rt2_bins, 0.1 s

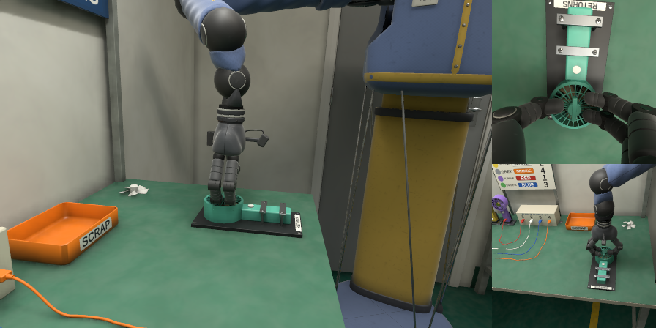R 673 -392 50, 0 -1 -100, 94 34 0, 29, tips 0 -27 158, 15 25 160, -15 25 160. Base. Camera 1256 -57 304, -87 -43 -25, -46 89 5

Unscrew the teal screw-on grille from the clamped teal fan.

0 128 128 128 128 128 128 209 128 130 128 128 126 128 128 126 128 128 128 128
